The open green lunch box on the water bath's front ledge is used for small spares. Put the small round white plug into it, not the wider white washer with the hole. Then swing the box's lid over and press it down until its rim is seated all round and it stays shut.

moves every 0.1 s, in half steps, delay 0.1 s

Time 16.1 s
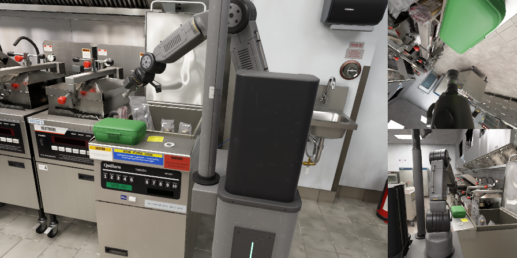C520 R436565514437571530537562431040e534488463

hold
hold
hold
hold
hold
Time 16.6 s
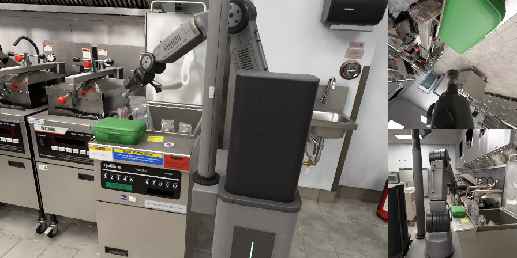C520 R436565514437571530537562431040e534488463

hold
hold
hold
hold
hold
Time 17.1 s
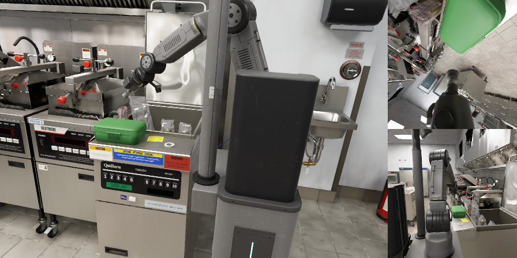C520 R436565514437571530537562431040e534488463

hold
hold
hold
hold
hold
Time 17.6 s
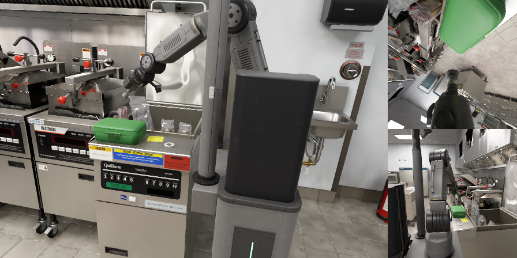C520 R436565514437571530537562431040e534488463

done
